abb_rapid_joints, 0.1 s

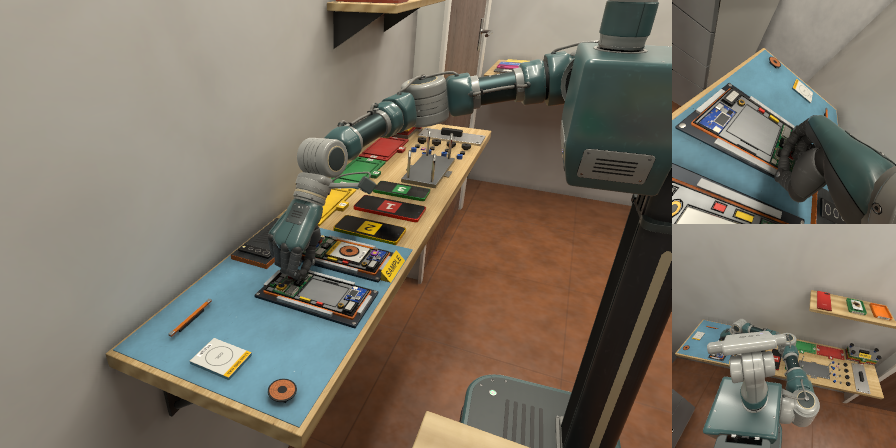R joints 78 -8 -94 61 90 -46 -17, 519 298 815, 1 0 -100, 14 99 0, 0, tips 18 40 106, 20 50 107, 7 43 72, -10 41 64, -21 39 58. Torso joints 624. Base. Camera 203 965 1325, 31 -82 -48, -94 -35 0
MoveAbsJ [78.4,-7.9,-93.9,60.9,90.4,-46.3,-16.6], vmax, fine, tool0;
g_MoveTo 0.0;
Set_thumb [17.6,39.5,105.9];
Set_index [19.6,50.5,106.6];
Set_middle [6.6,43.5,72.2];
Set_ring [-9.6,40.6,63.7];
Set_little [-21.3,39.4,57.8];
Set_torso [624.3];
Set_base [0.0,0.0,0.0];

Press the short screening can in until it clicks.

MoveAbsJ [76.2,-8.7,-94.1,58.2,90.3,-45.7,-19.0], vmax, fine, tool0;
Set_thumb [20.6,59.5,92.3];
Set_index [23.6,32.9,93.5];
Set_middle [6.6,43.4,69.3];
Set_ring [-9.7,40.6,60.8];
Set_little [-21.1,39.4,56.2];
Set_base [0.0,0.2,0.0];
